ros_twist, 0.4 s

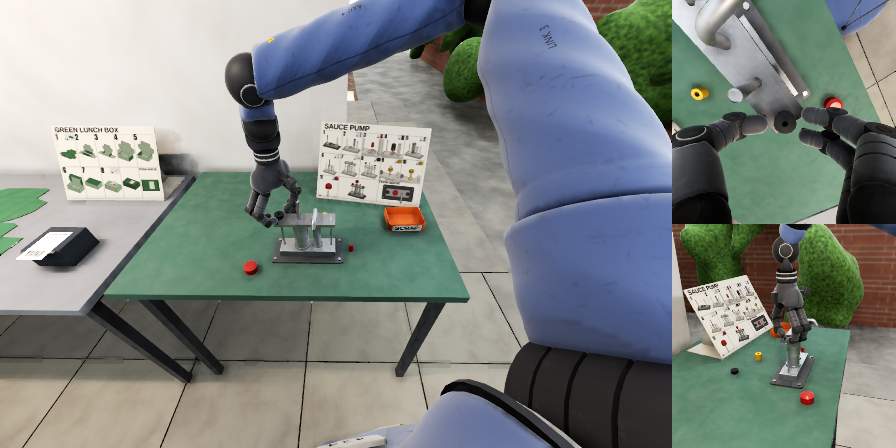R 700 -71 150, 0 0 -100, -48 88 0, 38, tips 0 -31 159, 15 30 160, -15 30 160. Camera 136 -34 607, 69 -26 -67, -36 -93 0

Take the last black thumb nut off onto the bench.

twist: {linear: {x: -0.004, y: 0.001, z: -0.003}, angular: {x: 0.00, y: 0.00, z: 0.00}}
gripper: {position: 0.038}
thumb: {thumb_x: 0.000, thumb_y: 0.000, thumb_z: 0.000}
index: {index_x: 0.000, index_y: 0.000, index_z: 0.000}
middle: {middle_x: 0.000, middle_y: 0.000, middle_z: 0.000}
